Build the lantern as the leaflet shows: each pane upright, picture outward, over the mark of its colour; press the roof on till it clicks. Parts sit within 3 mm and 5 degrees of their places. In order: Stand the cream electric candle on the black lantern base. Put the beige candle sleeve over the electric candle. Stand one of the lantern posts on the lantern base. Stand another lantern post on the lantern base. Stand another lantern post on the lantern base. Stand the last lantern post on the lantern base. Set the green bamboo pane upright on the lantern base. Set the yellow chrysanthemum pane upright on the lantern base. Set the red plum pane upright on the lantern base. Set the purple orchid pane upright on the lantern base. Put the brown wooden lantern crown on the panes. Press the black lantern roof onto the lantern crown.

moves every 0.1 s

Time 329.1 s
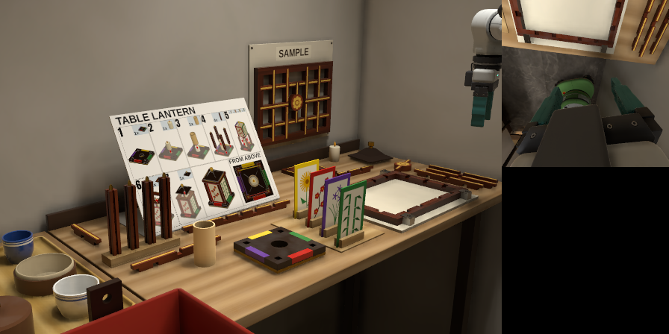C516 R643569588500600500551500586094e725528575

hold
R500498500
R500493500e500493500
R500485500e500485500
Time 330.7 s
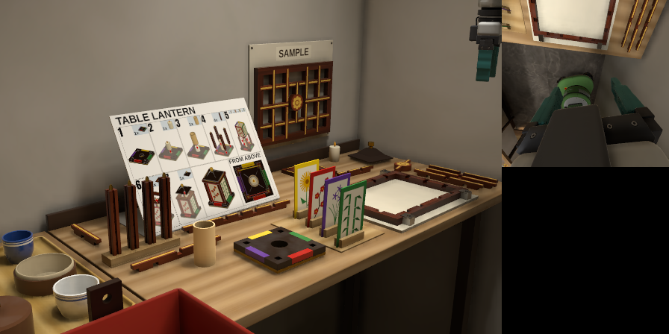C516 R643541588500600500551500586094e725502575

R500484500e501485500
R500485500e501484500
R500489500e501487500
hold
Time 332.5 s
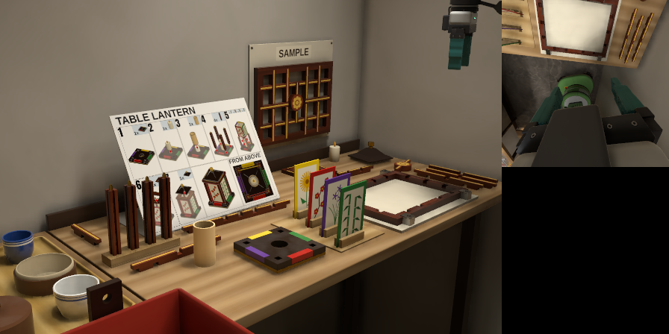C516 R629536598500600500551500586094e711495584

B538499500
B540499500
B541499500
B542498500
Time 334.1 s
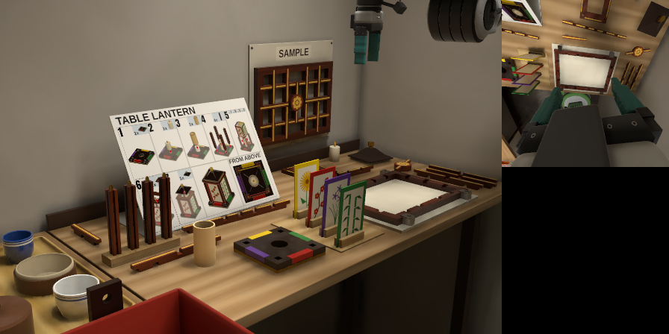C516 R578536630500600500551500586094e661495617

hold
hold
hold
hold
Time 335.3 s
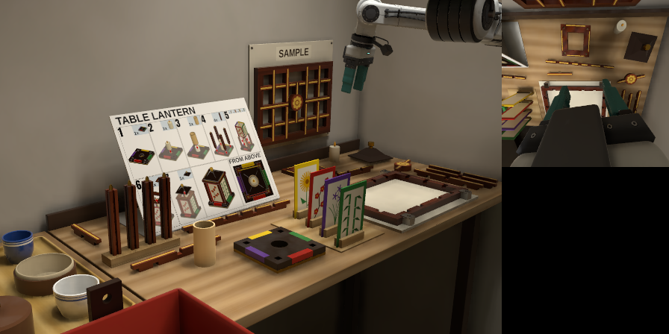C516 R575562665484598511563501578063e660512617

R496541555507506507500
R496541554507507507500
R496541554507507507500e484528503
R495541553507506507500
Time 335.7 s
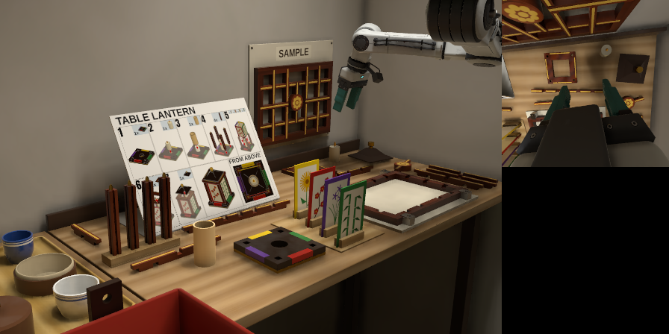C516 R574579687477595522570501572063e654524619

R496538552507506507500
R497537549507506506500
R497535544507506505500
R497533538506505504500
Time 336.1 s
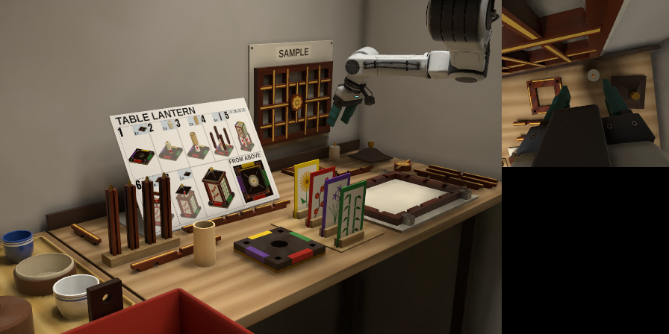C516 R572594707472590532575500566063e644534621

R498528528504503503500e480512503
R499522517503502502500e486509502
R499513507e494506499
hold
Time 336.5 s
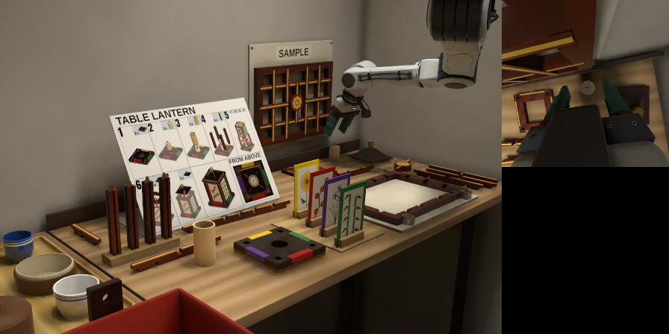C516 R572602713470589536577500564063e637539622

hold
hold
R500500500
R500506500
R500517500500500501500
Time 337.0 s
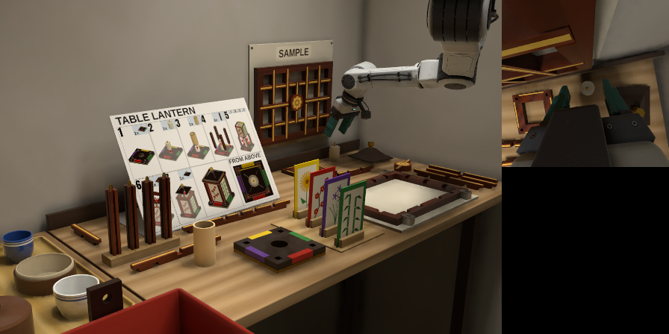C516 R572604714470588536577500564063e637539622

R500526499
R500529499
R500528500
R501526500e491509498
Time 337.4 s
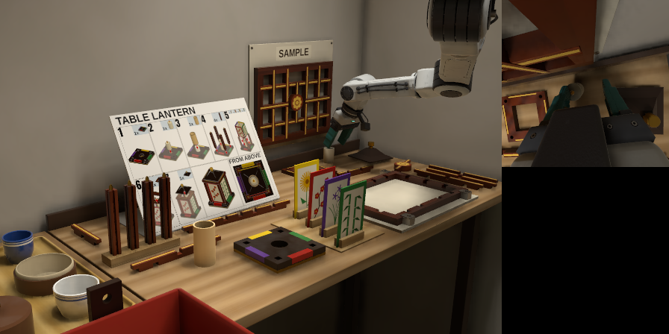C516 R572612713469588536577501564063e634544621

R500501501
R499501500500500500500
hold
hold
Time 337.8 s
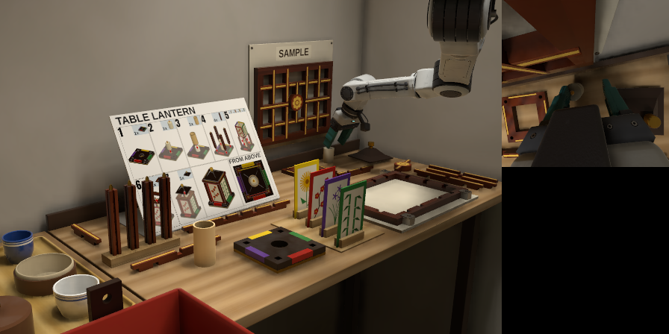C516 R572613713469588536577501564063e634544621

hold
R499495499
R496490496
R491490492501501499500
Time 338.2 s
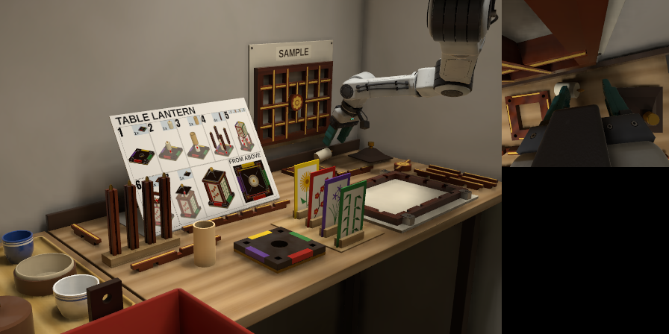C516 R571610712469588536577501564063e635544620

R488497488
R489506490
R494511494
R497515497
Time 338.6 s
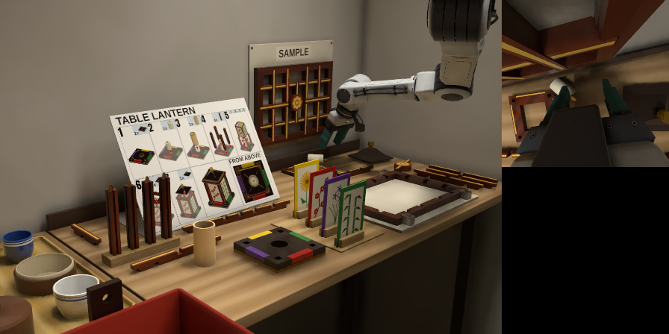C516 R567613709470588537578500563063e635546619

R499516499
R500516500
R500514499500500500494
R500510499e497501500
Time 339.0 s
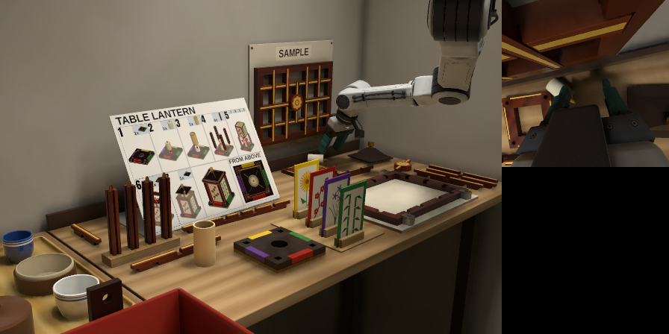C516 R567617709469588537578501563063e633549618

R500511498
hold
hold
R501510498500499497494
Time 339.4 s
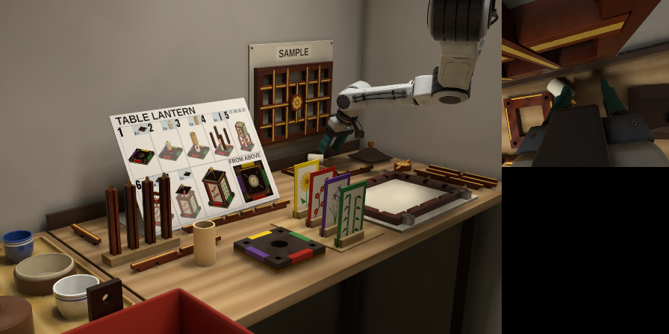C516 R567617709468587537578502563052e633548619

hold
R500509497500500497494
R500509497500500497500
R500509497500500497494
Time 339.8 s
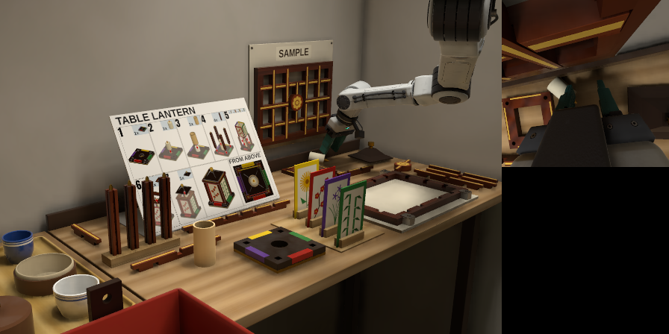C516 R567617709469588537578501563044e633548619

hold
R499504499500499498494
hold
R501499501500500500494
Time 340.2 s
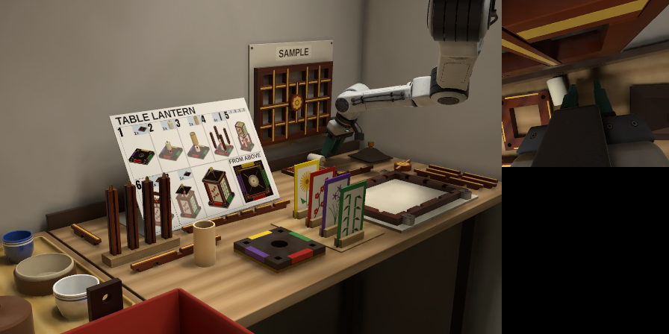C516 R567620709470589536577500564028e632549619

R500499500
R500499500501500500494
hold
R500500500500500500494
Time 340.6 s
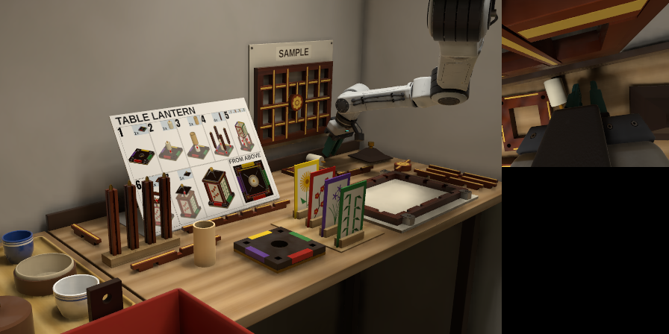C516 R567620709470588537577499564016e632549618

hold
R500499500500500500495
hold
R500500500500500500497
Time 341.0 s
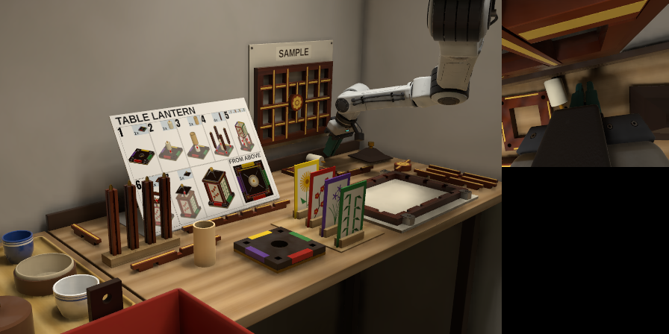C516 R567620709470588536577500564003e632549619

hold
hold
R500489500
R500478499500500501512
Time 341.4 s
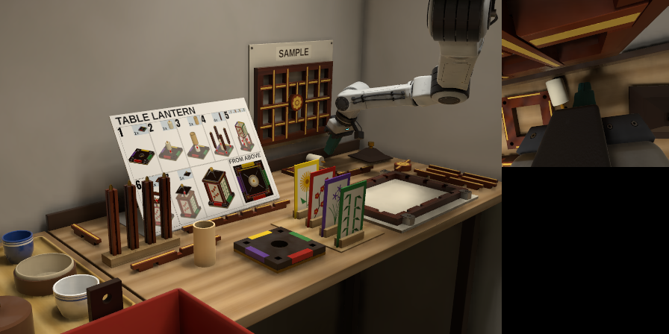C516 R567617709470588537577500564000e632548619

R496469495499499503500
R489468488498496507540e516490500
R478475478496493514540e517497495
R472488472495491518540
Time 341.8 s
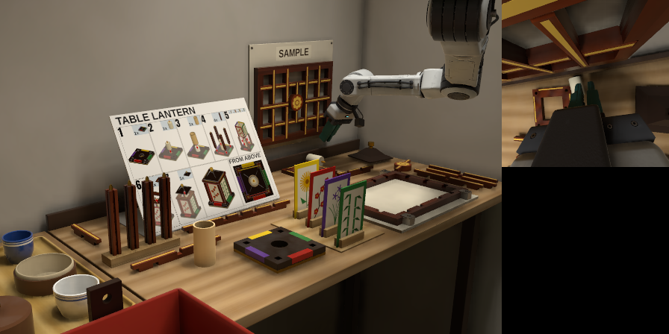C516 R560606702455584531572513569015e639545618

R477502477496492514540
R488509489498495508532
R497508496
hold
